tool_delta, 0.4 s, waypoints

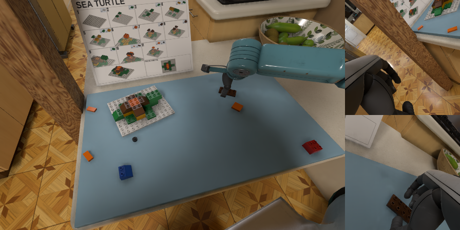R 191 421 448, 0 100 0, 35 0 94, 26, tips 16 19 106, 16 76 108, 6 43 74. L -470 336 45, 0 100 0, -2 0 -100, 26, tips 16 -18 106, 16 -76 108, 6 -44 74. Base. Head -24 52. Camera 471, 0 79 61, 100 0 0

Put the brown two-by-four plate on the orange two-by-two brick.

R493511506500500501500t500499500i500501500m500500500 L500500500500500500501t500500500i500500500m500500500 B500500500
